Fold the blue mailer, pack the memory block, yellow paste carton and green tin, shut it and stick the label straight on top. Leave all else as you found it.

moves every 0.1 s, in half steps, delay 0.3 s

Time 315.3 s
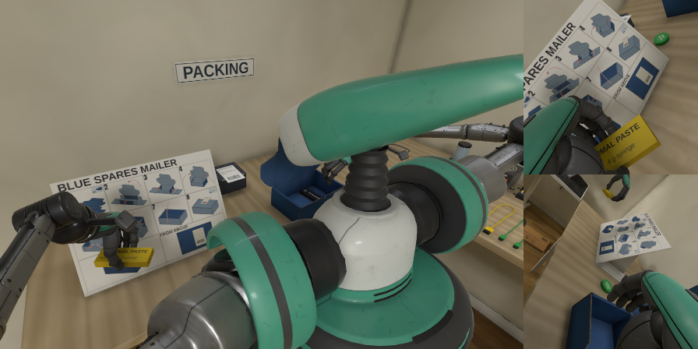C532 R573622443471596503411474463068t515505624i521588625m504588625r488588621l472590609e662560396 L437618353504600500500500400038t515481624i521428625m504429625r487430621l472431609e467562253

B488445516
B488446515
B488448515
B489451515
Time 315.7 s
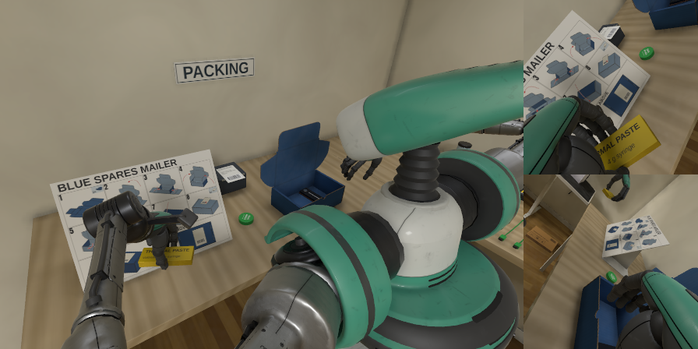C532 R590622451471596502413474458068t515505624i521588625m504588625r488588621l472590609e682560409 L459618354504600500505500400038t515481624i521428625m504429625r487430621l472431609e494562256

B490453514
B490455513
B490458512
B491462511
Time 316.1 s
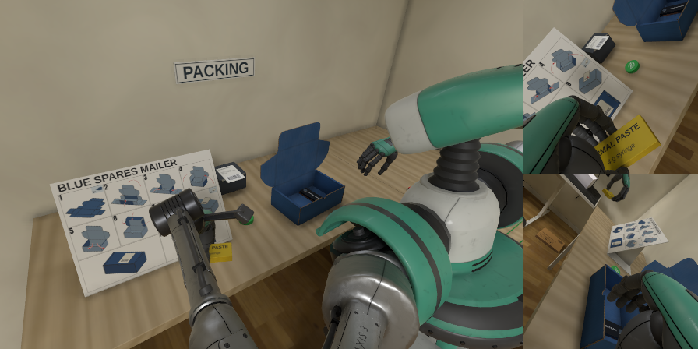C532 R607623460471596500415474454068t515505624i521588625m504588625r488588621l472590609e700560421 L480618357503600500510500401038t515481624i521428625m504429625r487430621l472431609e519562260

B493466510
B493470509
Lt498491499i499505499r501501500 B494474507
B495479506
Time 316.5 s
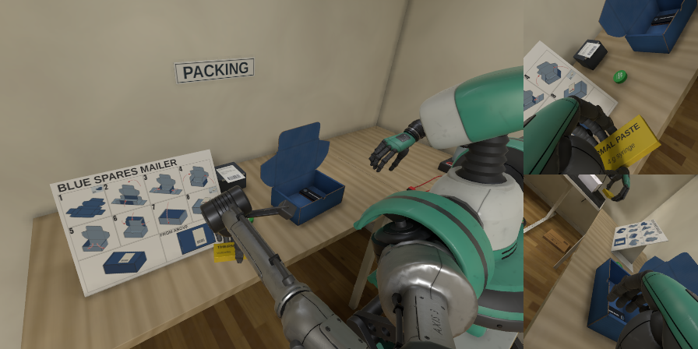C532 R620623467471596499417474451068t515505624i521588625m504588625r488588621l472590609e714560432 L497618360503600500514500401038t515481624i521428625m504429625r487430621l472431609e539562265

B496483505
B497488504
B498493502
Lt501491499m500503499r500502499
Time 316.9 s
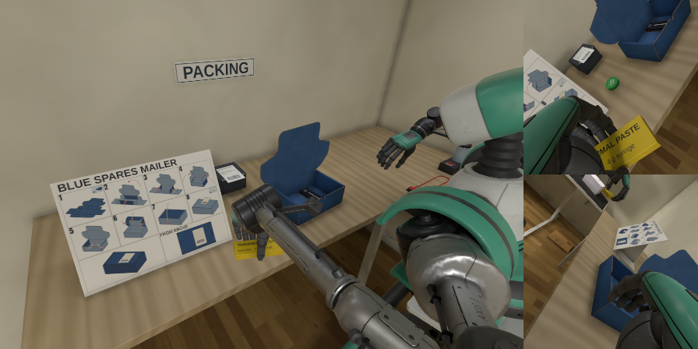C532 R627623472471596499418474449068t515505624i521588625m504588625r488588621l472590609e723560439 L507618363503600500516500401038t514481624i521429625m504429625r488429622l472431609e552562268

hold
hold
hold
hold
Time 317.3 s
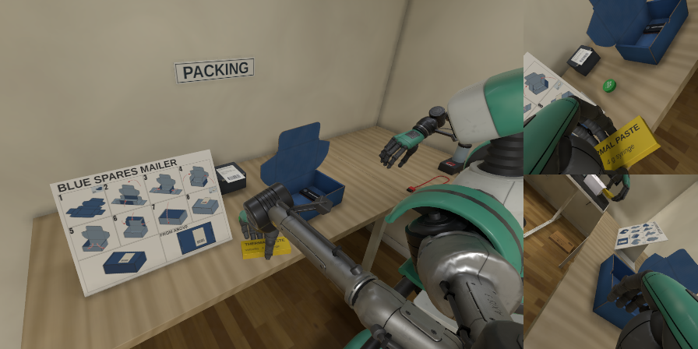C532 R630623474471596498418474449068t515505624i521588625m504588625r488588621l472590609e726560441 L510618363503600500517500401038t514481625i520429625m504429625r488429622l472431609e556562269

L517506543500512500500
L535516586500526500500
L541522605500532500500
L541520605500530500500
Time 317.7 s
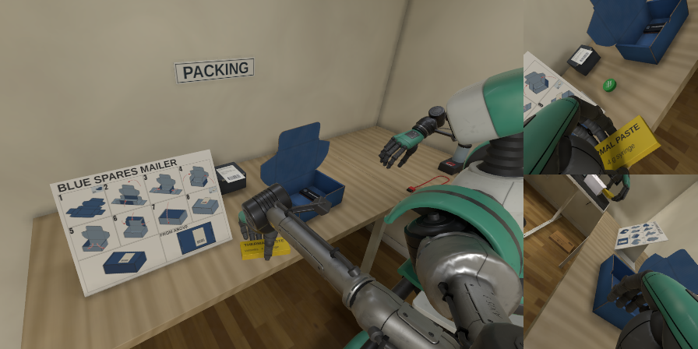C532 R630623473471596498418474449068t515505624i521588625m504588625r488588621l472590609e725560441 L510618363504600500517500401038t514481625i520429625m504429625r488430621l472431609e555562269

L540518603500530500500
L541518600503530501500
L542518602503530501500
L543518604503530501500
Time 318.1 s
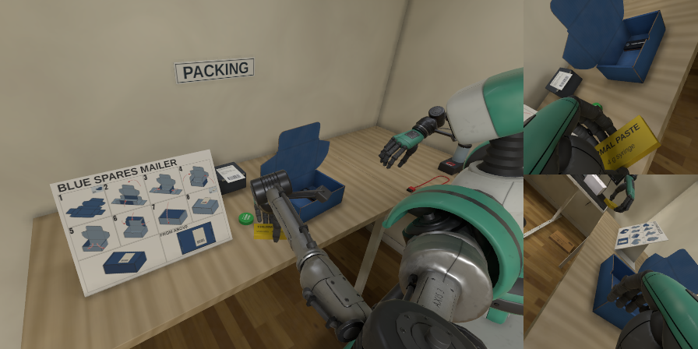C532 R629623474471596498418474449068t515505624i521588625m504588625r488588621l472590609e725560441 L518622383504600499496499400038t514481625i520429625m504429625r488430621l472431609e536569279

L541518605502532499500e452606628
L543518604500532500500e468580633
L545516605501530502500
L544518603503530501500
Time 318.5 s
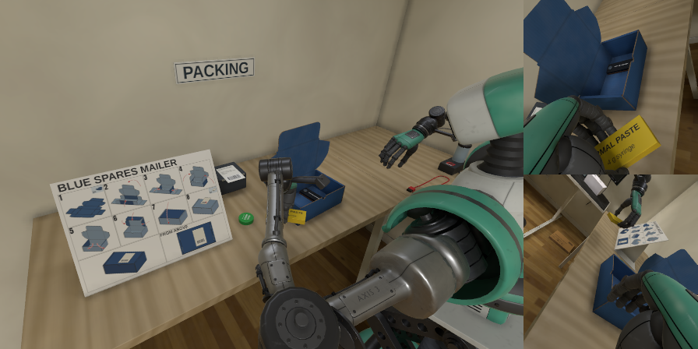C532 R630622473471596499418474449068t515505624i521588625m504588625r488588621l472590609e725560441 L526626405503600499474500403038t514481625i520429625m504429625r488430621l472431609e517593301

L544518603502532499500
L542518602502532499500
L542518602502530499500
L542518602503530501500
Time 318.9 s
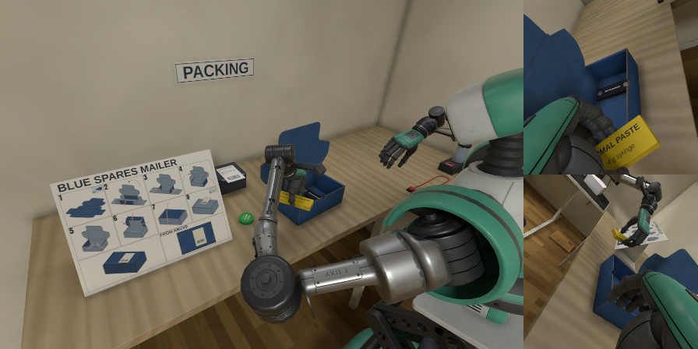C532 R630623474471596499418474449068t515505624i521588625m504588625r488588621l472590609e725560441 L535630427503600498453499412038t514481625i520429625m504429625r488430621l472431609e513607329

L543518604503530501500
L540516596502528499500
L525510559502518499500
L508502520
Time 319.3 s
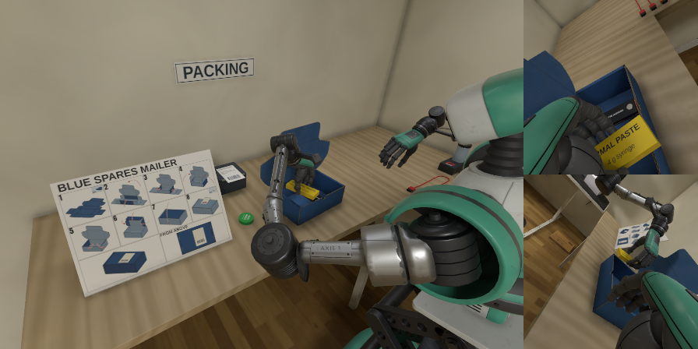C532 R630623474471596499418474449068t515505624i521588625m504588625r488588621l472590609e725560441 L544634449503600497434499425038t514481625i520429625m504429625r488430621l472431609e518611356

hold
hold
L500500500502500499500
L501500502t501490498m500502499r500501500
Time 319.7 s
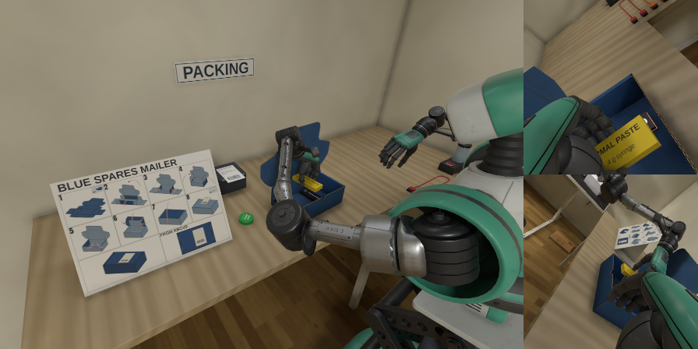C532 R630623474471596498418474449068t515505624i521588625m504588625r488588621l472590609e725560441 L550637463502600496424499435038t514481625i520429625m504429625r488430621l472431609e525609371

L500518500
L498552501e502514493
L496578501
L497582503500502500500
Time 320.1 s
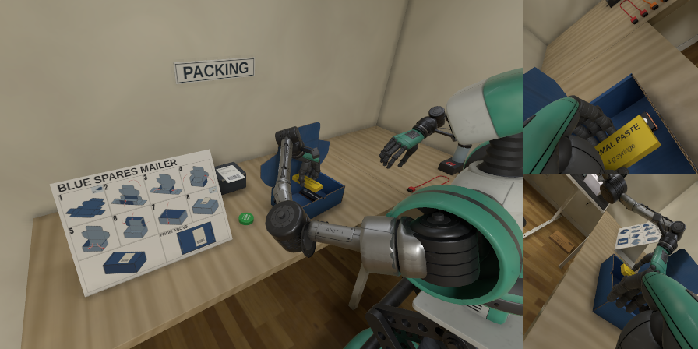C532 R630623474471596498418474449068t515505624i521588625m504588625r488588621l472590609e725560441 L549637463502600497424500435038t515481625i520429625m504429625r488430621l472431609e524610370

L500574500
L502554499
L500532500
hold
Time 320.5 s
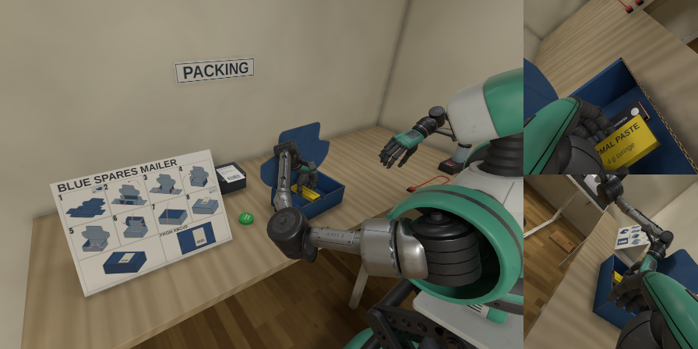C532 R630623473471596498418474449068t515505624i521588625m504588625r488588621l472590609e725560441 L549651463502600497423500436037t515481624i520428625m504429625r488429621l472431609e526614369

hold
hold
hold
hold
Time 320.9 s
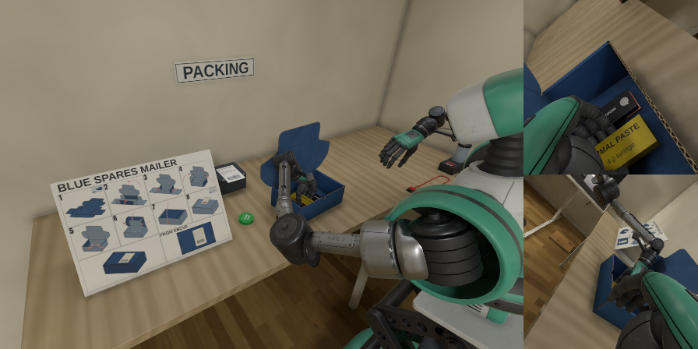C532 R630623473471596498418474449068t515505624i521588625m504588625r488588621l472590609e725560441 L549659463502600497423500436037t515481624i520428625m504429625r488429621l472431609e527618369

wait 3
L500504500
L500508500
L500510500
L499510498t499491499i501505500
L499510498
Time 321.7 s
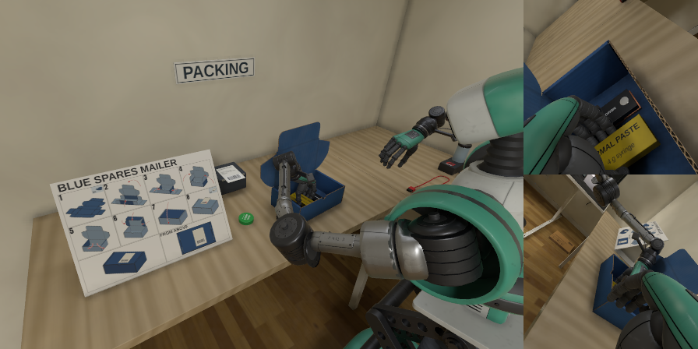C532 R630623474471596498418474449068t515505624i521588625m504588625r488588621l472590609e725560441 L549660463502600497423500436037t515481624i520428625m504429625r488429621l472431609e527618368

L500498500
L500498500
hold
hold
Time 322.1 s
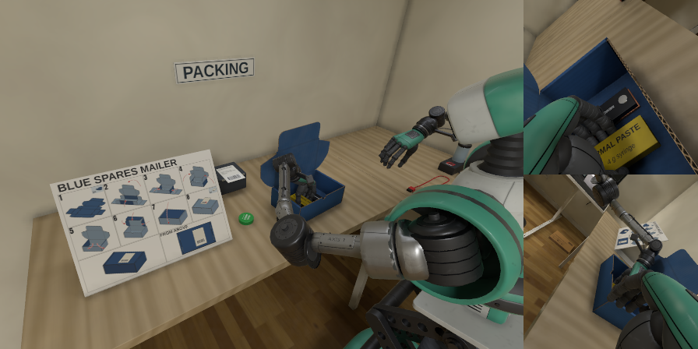C532 R630622473471596498418474449068t515505624i521588625m504588625r488588621l472590609e725560441 L549661463502600498423501436038t514481624i521429626m504429625r488429621l472431609e528618368

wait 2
L499498498t500493499i500503499m500502500r500501500
Lt500498500i500501500m500501500r500501500
L499498498t500501500i500499500m500499500r500499500l500499500
L499496498t500502500i500499500m500498500r500498500l500498500
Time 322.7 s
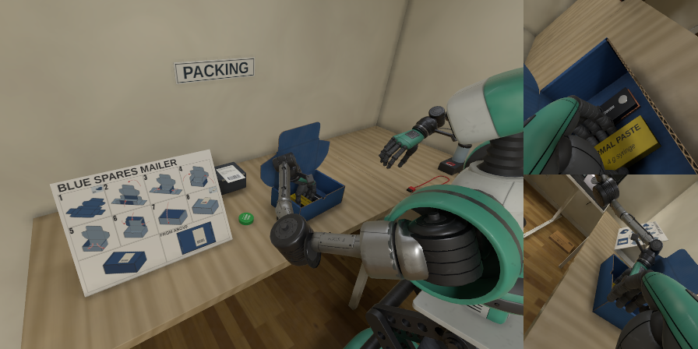C532 R630623473471596498418474449068t515505624i521588625m504588625r488588621l472590609e725560441 L549661463502600497423500436038t514481625i521429626m504429625r488429621l472431609e528618368

Lt500502500i500498500m500498500r500497500l500497500
L500494500t500502500i500497500m500497500r500497500l500497500
L500496500t500505500i500492500m500494500r500493500l500492500
Lt500503500i500494500m500495500l500489500
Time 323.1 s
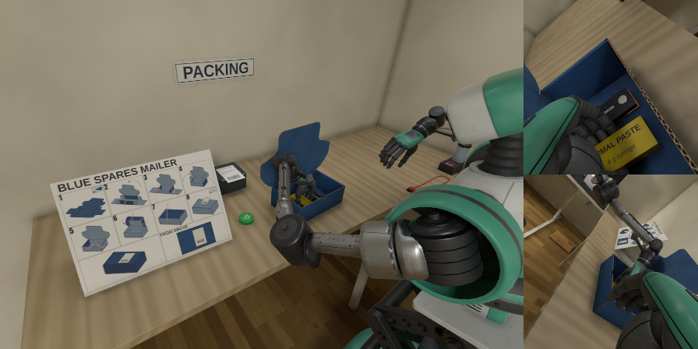C532 R630623474471596498418474449068t515505624i521588625m504588625r488588621l472590609e725560441 L549660463502600497423500436041t514483625i521427626m504427625r488428622l472430609e527618368

Lt501501500
hold
L500492500t501501500i499499500m500498500r500498500l500497500
L501452497t500507499i499493499m500492500r500492500l500493500
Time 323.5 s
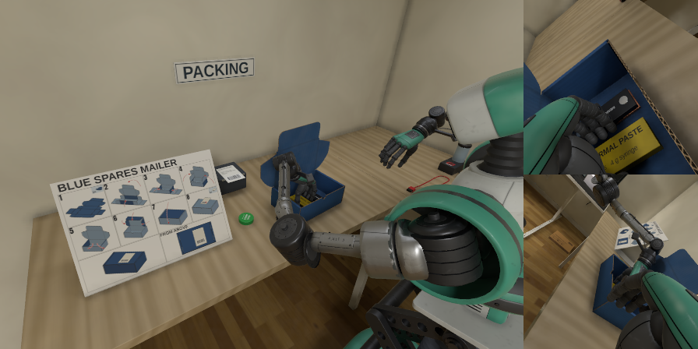C532 R630623474471596498418474449068t515505624i521588625m504588625r488588621l472590609e725560441 L549660463502600497423500436051t514487625i522420626m504422625r488421622l472421609e527618368

L501410491500498500500t500512499i500488499m500487500r500487500l501491499
L500398479501494502500t500516500i500484500m500483500r500484500l501489497
L493412463501488502500t500514500i500487500m500486500r500487500l501491497
L476438443501476504500i500492500r500491500
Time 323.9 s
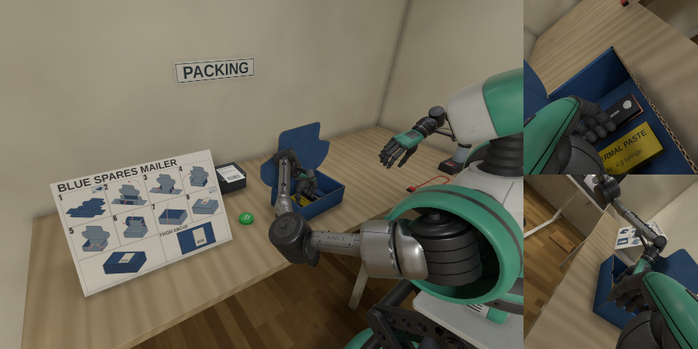C532 R629623474471596498418474449068t515505624i521588625m504588625r488588621l472590609e725560441 L549653463502600497423500436058t515490624i521417625m504417625r488416622l472413609e527617368

L462460426502466506500t500504500r500496500l500497499e458488412
L450478411500458506500l499497499
L443488403500454506500
L439494404502452508500
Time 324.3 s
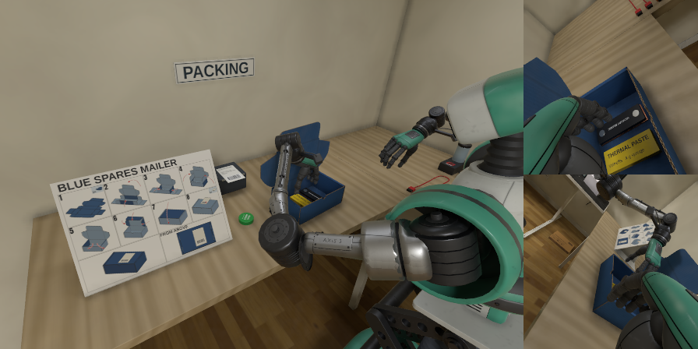C532 R630623474471596498418474449068t515505624i521588625m504588625r488588621l472590609e725560441 L545637453500600499433499426089t515505624i521401625m504401625r488400622l473403606e520612361

L438496408502452508500
L435502426500452508500
L432510450500452508500
L425522488500452506500
